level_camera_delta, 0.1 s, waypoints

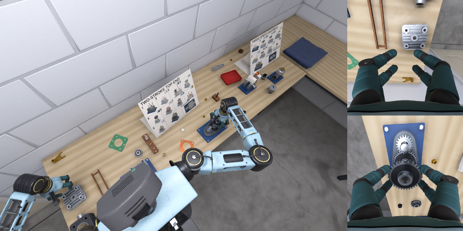R 327 945 459, 1 100 1, -58 -1 82, 55, tips 19 -35 130, 19 36 131, -19 36 131, -19 -36 131. L -498 886 54, -1 100 0, -77 0 -64, 31, tips 18 24 131, 19 -23 131, -19 -24 131, -19 24 131. Base. Camera 1068, 4 88 46, 100 -4 0

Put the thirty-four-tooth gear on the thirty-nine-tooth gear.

R500523501500503500485t500522495i500466489m500464488r500536489 L500500500500500500501t500500500i500500500m500500500r500500500 B500501500
